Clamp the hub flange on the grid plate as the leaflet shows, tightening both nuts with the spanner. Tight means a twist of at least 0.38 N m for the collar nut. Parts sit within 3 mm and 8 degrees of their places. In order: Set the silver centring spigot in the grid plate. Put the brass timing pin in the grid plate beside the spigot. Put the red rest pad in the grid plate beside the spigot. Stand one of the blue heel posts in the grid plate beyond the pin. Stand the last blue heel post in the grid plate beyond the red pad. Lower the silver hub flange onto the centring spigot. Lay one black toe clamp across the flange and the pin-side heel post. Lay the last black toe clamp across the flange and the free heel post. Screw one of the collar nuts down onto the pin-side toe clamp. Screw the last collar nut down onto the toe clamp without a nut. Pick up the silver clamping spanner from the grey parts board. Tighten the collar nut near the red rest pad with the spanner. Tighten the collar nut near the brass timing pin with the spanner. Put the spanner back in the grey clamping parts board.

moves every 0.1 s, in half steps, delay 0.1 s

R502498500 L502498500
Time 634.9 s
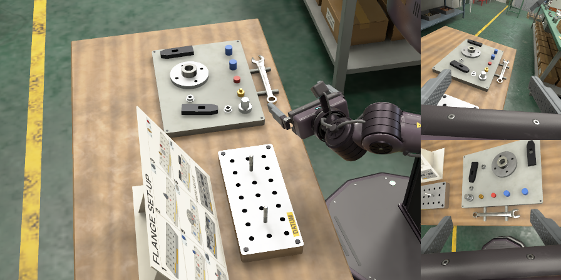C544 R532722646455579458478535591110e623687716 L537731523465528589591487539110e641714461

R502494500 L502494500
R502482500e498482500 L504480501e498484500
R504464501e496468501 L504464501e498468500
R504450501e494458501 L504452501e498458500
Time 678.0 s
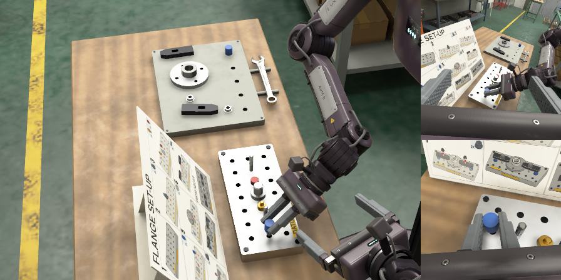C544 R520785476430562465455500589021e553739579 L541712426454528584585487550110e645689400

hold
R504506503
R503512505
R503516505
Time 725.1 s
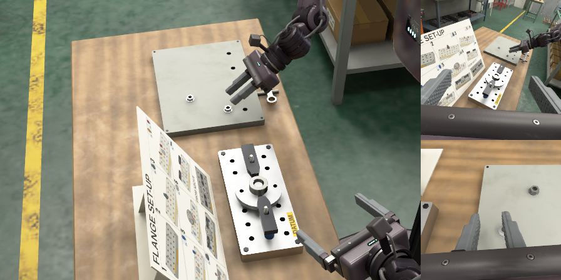C544 R503782580424562479474500597031e564682646 L541712426454528584585487551110e645689400

R501516518
hold
hold
hold
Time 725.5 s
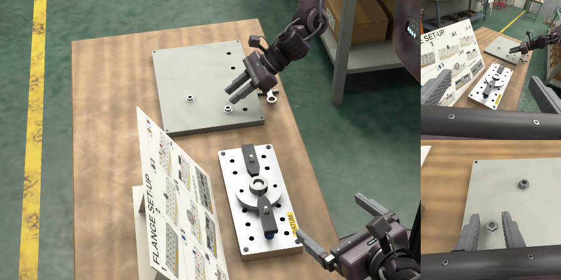C544 R502785584424561480475500597031e564684646 L541712426454528584585487550110e645689400

hold
hold
R500500498
hold
hold
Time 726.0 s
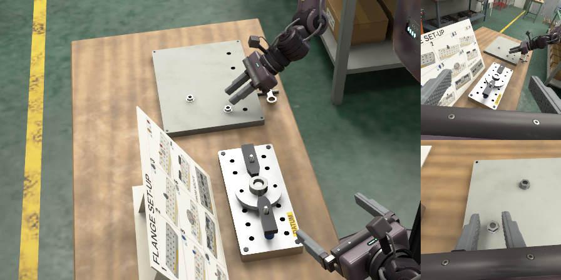C544 R502785583424561480475500597031e564684646 L541712426454528584585487551110e645689400

hold
R496508499
R492518499
R490528498
R492534499500498500500
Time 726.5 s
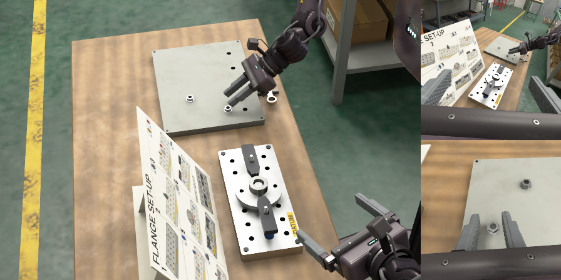C544 R501788583424561480475500597031e564688645 L541712426454528584585487551110e645689400

R496530499
R500522500
hold
R504502501
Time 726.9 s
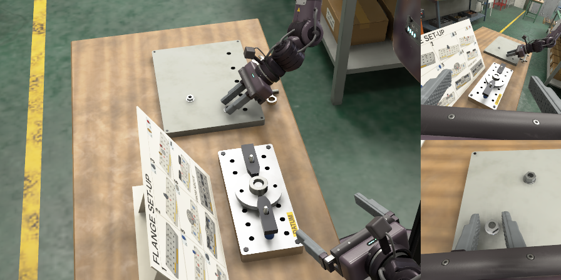C544 R500794583424561480474500597031e564692645 L541712426454528584585487551110e645689400

hold
R502500500500500500470
hold
hold
hold
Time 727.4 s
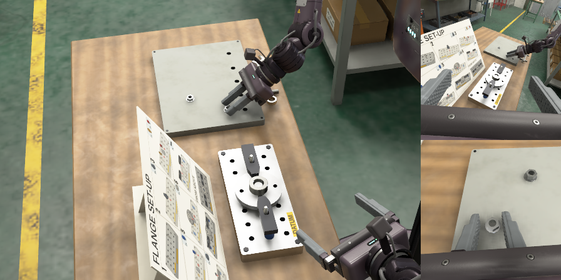C544 R500794583424562480474500597031e564692644 L541712426454528584585487551110e645689400

hold
hold
hold
hold
R502480500
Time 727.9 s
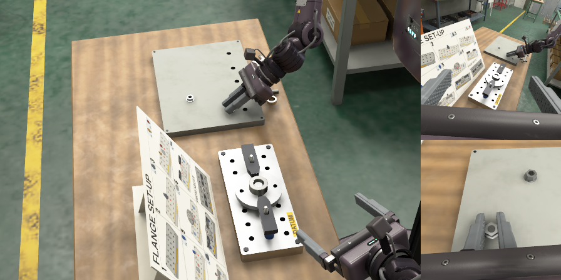C544 R500794583424562480474500597016e564692644 L541712426454528584585487551110e645689400

R503460496
R506442479500496500500
R511434457500492500500
R515448432500488500500
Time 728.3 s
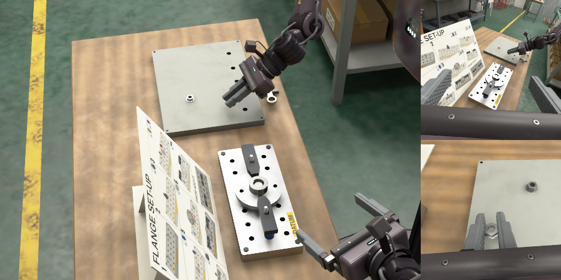C544 R501783578425562478472500596016e564685646 L541712426454528584585487550110e645689400

R519468412500484500500
R521478400500482502500
R524482394498480502500
R526484393498478500500e480550476
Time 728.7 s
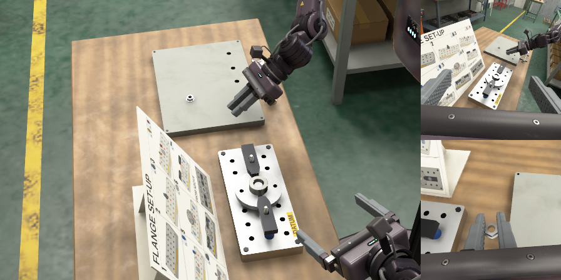C544 R504778559427561469461499592016e563689645 L541712426454528584585487551110e645689400

R524484392500478500500
R524486392500480500500
R526490393500480500500
R526490393500480500500
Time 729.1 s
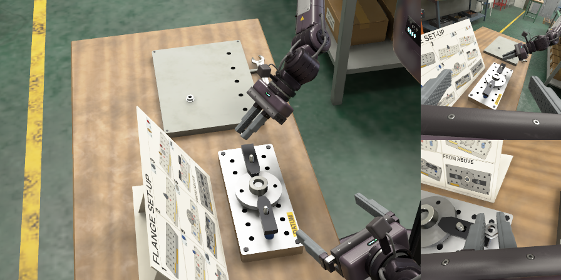C544 R509775532434561457445499584016e557705637 L541712426454528584585487550110e645689400

R526492395498480500500
R528492393498480500500
R526494393500480500500
R526494393500478500500
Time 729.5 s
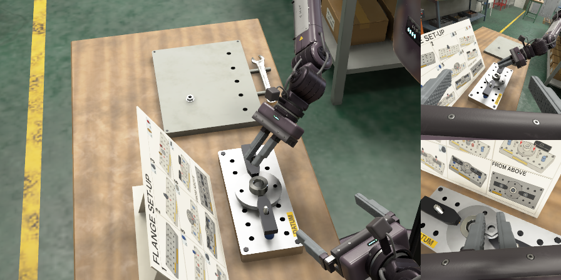C544 R514773508441561448433500575016e553718624 L541712426454528584585487550110e645689400

R525496399500480500500
R523498413500482500500
R520502430498486500500
R513512458498492500500
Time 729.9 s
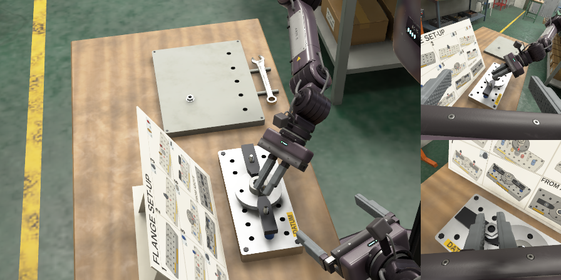C544 R518773487448561440424500565016e549726610 L541712426454528584585487551110e645689400

R507522481500496500500
R503516494
hold
hold
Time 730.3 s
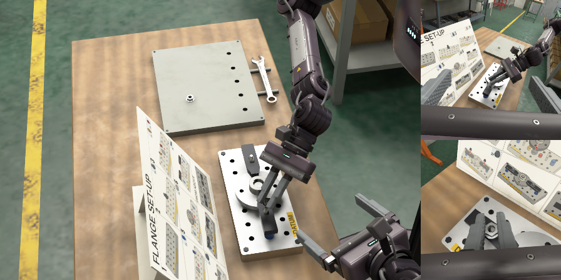C544 R519777484450561439423500564016e549728607 L541712426454528584585487551110e645689400

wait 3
R501498504
hold
hold
R501500504
hold
hold
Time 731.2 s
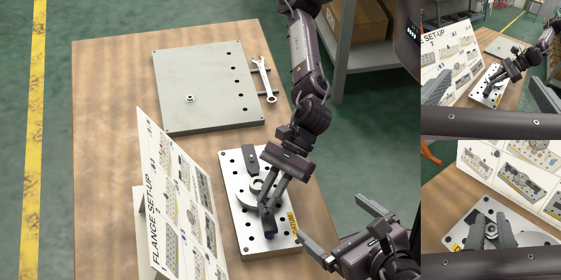C544 R519777485450561439423500564016e549728608 L541712426454528584585487550110e645689400

R498502498
R495504495
R496506497500498500500
R498508500
